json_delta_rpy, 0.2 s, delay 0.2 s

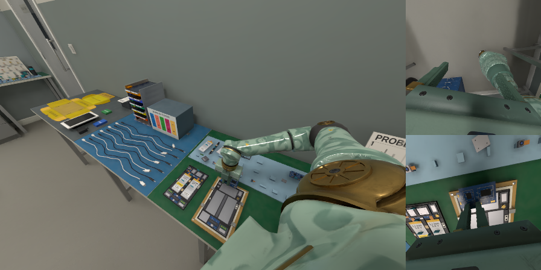R 317 -370 949, 0 0 -100, -92 -39 0, 13. L 299 398 1161, 0 0 -100, 0 -100 0, 110. Base. Camera 95 -53 1528, 62 -48 -62, -62 -79 0

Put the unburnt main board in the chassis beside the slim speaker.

{"right": {"position": {"x": -3.2, "y": 4.8, "z": -4.0}, "rotation": {"roll": 0.1, "pitch": 0.2, "yaw": -0.7}, "grip": 0.09}}
